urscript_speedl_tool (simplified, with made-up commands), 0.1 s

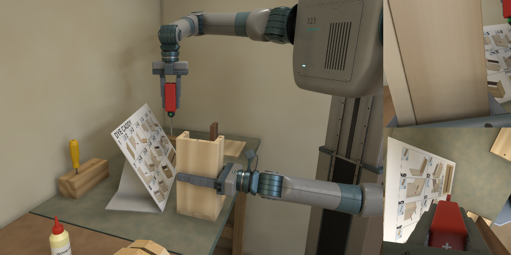R -78 250 1096, 0 100 0, 100 0 -9, 42. L -15 403 829, -94 0 35, 35 0 94, 75. Base. Camera 538, 0 30 95, 100 0 0

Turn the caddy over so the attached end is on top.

right: speedl(in_tool([-0.003, -0.002, 0.001, 0.00, 0.00, 0.00]), a=5)
right: rq_move(192)
left: speedl(in_tool([0.070, 0.002, 0.003, 0.00, 0.00, 0.20]), a=5)
left: rq_move(186)
set_base([0.000, 0.000, 0.00])
